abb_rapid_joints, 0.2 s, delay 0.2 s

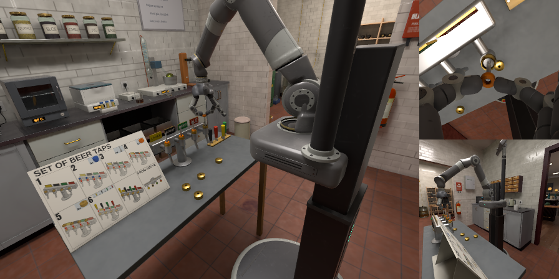R joints -19 29 -29 104 1 60 86, 589 -40 1061, 0 0 -100, -50 -86 0, 14, tips 0 -21 158, 30 107 171, 0 16 159, -30 104 173. Torso joints 846. Base. Camera -190 668 1392, 66 -62 -42, -70 -71 -6
MoveAbsJ [-18.7,28.7,-28.7,104.4,0.9,59.8,86.4], vmax, fine, tool0;
g_MoveTo 14.1;
Set_thumb [0.0,-21.0,157.7];
Set_index [30.3,107.1,170.9];
Set_middle [0.0,16.4,159.4];
Set_ring [-30.3,103.9,172.8];
Set_torso [846.1];
Set_base [0.0,0.0,0.0];

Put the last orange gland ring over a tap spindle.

MoveAbsJ [-17.6,31.7,-27.4,105.8,4.5,54.7,86.4], vmax, fine, tool0;
g_MoveTo 0.0;
Set_thumb [0.0,-16.2,155.3];
Set_index [30.3,107.9,170.6];
Set_middle [0.0,10.2,156.4];
Set_ring [-30.3,109.1,169.6];
